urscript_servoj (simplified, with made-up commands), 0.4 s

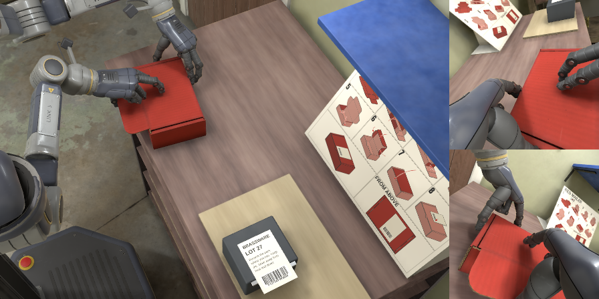R joints -84 33 18 66 -67 -85 83, 392 193 829, 37 0 -93, 90 -27 35, 96, tips 14 -15 121, 23 104 125, 6 106 126, -10 40 66, -21 39 60. L joints 51 50 -61 64 82 -84 -50, 506 236 816, -26 -17 -95, -55 84 0, 96, tips 15 9 123, 23 -104 124, 7 -106 125, -10 -40 66, -21 -39 59. Torso joints 559. Base. Camera 210 -648 1878, 24 48 -84, 90 -45 0
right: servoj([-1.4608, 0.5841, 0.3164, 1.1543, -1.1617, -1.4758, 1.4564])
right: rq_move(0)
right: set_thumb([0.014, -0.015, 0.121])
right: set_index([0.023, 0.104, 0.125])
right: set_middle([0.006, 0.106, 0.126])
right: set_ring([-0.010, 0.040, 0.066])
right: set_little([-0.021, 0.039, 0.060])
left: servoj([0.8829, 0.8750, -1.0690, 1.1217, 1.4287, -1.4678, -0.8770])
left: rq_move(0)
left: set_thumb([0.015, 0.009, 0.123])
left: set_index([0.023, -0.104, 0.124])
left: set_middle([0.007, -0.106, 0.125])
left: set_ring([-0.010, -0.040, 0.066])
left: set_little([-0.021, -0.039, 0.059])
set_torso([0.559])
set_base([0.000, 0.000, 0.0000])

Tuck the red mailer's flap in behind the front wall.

right: servoj([-1.4454, 0.5567, 0.2948, 1.1588, -1.2143, -1.4395, 1.5060])
right: rq_move(13)
right: set_thumb([0.017, -0.008, 0.123])
right: set_index([0.024, 0.106, 0.125])
right: set_middle([0.007, 0.106, 0.126])
right: set_little([-0.022, 0.039, 0.060])
left: servoj([0.8851, 0.8723, -1.0712, 1.1221, 1.4368, -1.4849, -0.8953])
left: rq_move(30)
left: set_thumb([0.017, 0.008, 0.123])
left: set_index([0.029, -0.090, 0.127])
left: set_ring([-0.010, -0.041, 0.066])
set_base([0.000, 0.000, -0.0001])
